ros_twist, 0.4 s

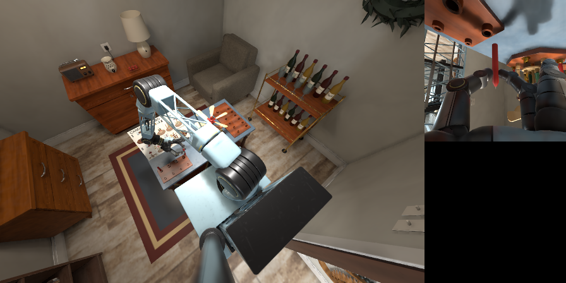R 537 78 120, -48 -60 -64, 77 -64 2, 6, tips 0 -16 175, 30 104 173, 0 14 177, -30 102 173. Camera -6 166 1150, 40 -28 -87, -57 -82 0

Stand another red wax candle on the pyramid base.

twist: {linear: {x: 0.027, y: -0.235, z: 0.021}, angular: {x: 0.00, y: 0.01, z: 0.65}}
gripper: {position: 0.000}
thumb: {thumb_x: 0.000, thumb_y: 0.000, thumb_z: 0.000}
index: {index_x: 0.000, index_y: 0.000, index_z: 0.000}
middle: {middle_x: 0.000, middle_y: 0.000, middle_z: 0.000}
ring: {ring_x: 0.000, ring_y: 0.000, ring_z: 0.000}
